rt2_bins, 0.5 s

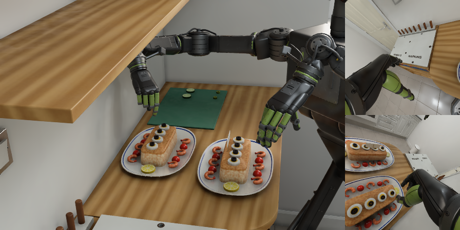R 495 -362 196, -1 0 -100, 11 99 0, 17, tips 15 24 125, 15 70 126, 6 43 74, -10 40 66, -21 39 59. L 430 178 317, 0 0 -100, -100 0 0, 96, tips 15 12 123, 21 -106 124, 4 -106 125, -13 -107 122, -28 -104 102. Base. Camera 1171 916 858, -46 -78 -43, -85 52 -4

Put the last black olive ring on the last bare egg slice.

1 128 128 128 128 128 128 210 128 128 128 128 128 128 128 128 128 128 128 128 128 128 128 128 128 128 128 128 128 0 128 128 128 128 128 128 128 128 128 128 128 128 128 128 128 128 128 128
